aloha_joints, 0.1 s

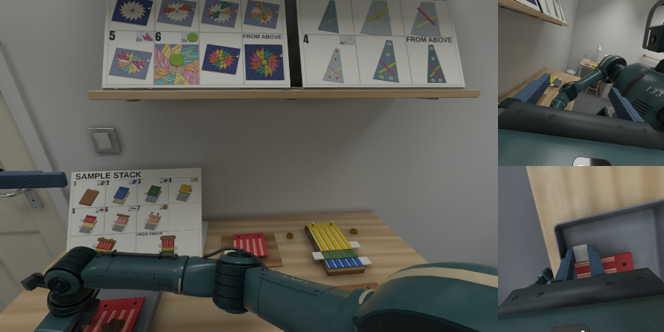R joints 61 -7 -66 59 54 -75 -4, 524 139 25, 14 32 -94, 88 -48 -3, 25. L joints 57 23 -18 96 -52 88 -37, 397 61 414, -39 -92 -7, -92 39 3, 110. Torso joints 411. Base. Camera 106 -52 535, 76 -51 -39, -56 -83 0
[0.989, 0.396, -0.316, 1.681, -0.901, 1.533, -0.641, 1.00, 1.056, -0.127, -1.147, 1.023, 0.936, -1.317, -0.070, 0.23, 0.411, 0.000, 0.000, 0.000]

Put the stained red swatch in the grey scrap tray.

[0.989, 0.396, -0.316, 1.681, -0.901, 1.533, -0.641, 1.00, 1.050, -0.129, -1.150, 1.014, 0.932, -1.307, -0.074, 0.15, 0.411, 0.000, 0.000, 0.000]
